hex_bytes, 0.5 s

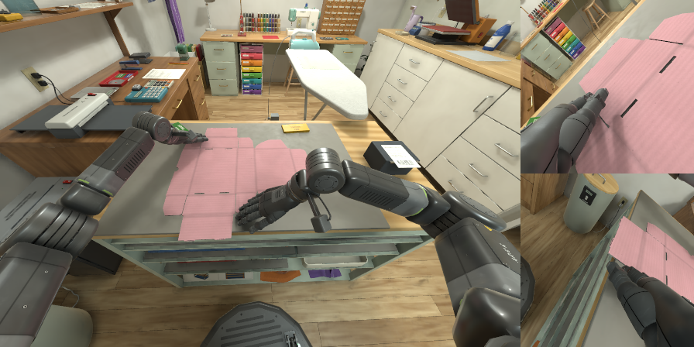R 54 455 224, 13 99 -1, -99 13 5, 29, tips 55 104 74, 27 143 97, 5 154 101, -18 145 97, -39 120 89. L -257 471 519, -1 100 0, -20 0 -98, 30, tips 55 -104 75, 26 -144 97, 4 -155 101, -18 -145 98, -39 -121 88. Base. Head -9 39. Camera 467, 2 74 67, 100 -2 0

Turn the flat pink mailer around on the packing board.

8456B58388047FF851B298008008008008008007FA7F780D800800800800800800787A868168098027EEB2B8008008007FD8148137FF80C802800800800800800800800800800800800
